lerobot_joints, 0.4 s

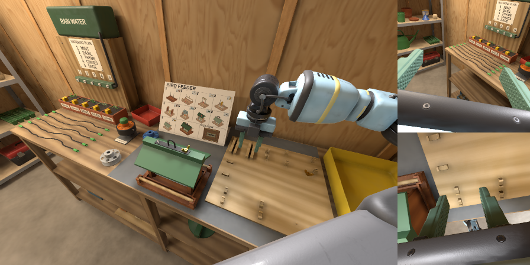R joints 106 58 -95 107 -86 90 88, 433 -307 218, 1 0 -100, -63 -78 -1, 44. L joints 2 40 74 139 -113 79 -7, 285 556 436, 98 19 -9, 17 -97 -16, 110. Torso joints 515. Base. Head -16 38. Camera 98 -24 592, 76 -22 -62, -28 -96 0
{"right_j1.pos": 106.1, "right_j2.pos": 58.3, "right_j3.pos": -95.2, "right_j4.pos": 107.2, "right_j5.pos": -85.8, "right_j6.pos": 89.8, "right_j7.pos": 87.7, "right_grip.pos": 40, "left_j1.pos": 2.4, "left_j2.pos": 40.0, "left_j3.pos": 74.4, "left_j4.pos": 138.9, "left_j5.pos": -112.8, "left_j6.pos": 79.4, "left_j7.pos": -6.6, "left_grip.pos": 100, "t1.pos": 514.7, "forward.pos": 0.0, "left.pos": 0.0, "turn_left.pos": 0.0, "pan.pos": -16.4, "tilt.pos": 38.0}

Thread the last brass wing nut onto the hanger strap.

{"right_j1.pos": 105.5, "right_j2.pos": 67.5, "right_j3.pos": -97.7, "right_j4.pos": 107.6, "right_j5.pos": -87.8, "right_j6.pos": 87.9, "right_j7.pos": 61.1, "right_grip.pos": 37, "left_j1.pos": 2.4, "left_j2.pos": 40.0, "left_j3.pos": 74.3, "left_j4.pos": 139.0, "left_j5.pos": -112.9, "left_j6.pos": 79.4, "left_j7.pos": -6.5, "left_grip.pos": 100, "t1.pos": 514.7, "forward.pos": 0.1, "left.pos": 0.1, "turn_left.pos": 0.0, "pan.pos": -16.3, "tilt.pos": 38.0}
